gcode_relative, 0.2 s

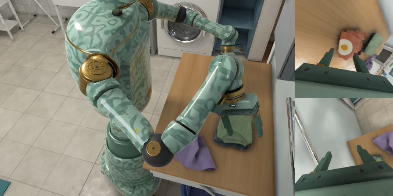R 538 -267 1151, 43 -31 -85, -85 18 -49, 80. L 487 283 889, 12 -52 -85, 19 -82 53, 60. Base. Camera 416 -757 1790, -24 64 -73, 96 28 -6

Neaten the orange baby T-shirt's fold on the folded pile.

T2 G91 G1 X2.3 Y-12.6 Z-4.3 A6.8 B1.9 C1.1 S56.4
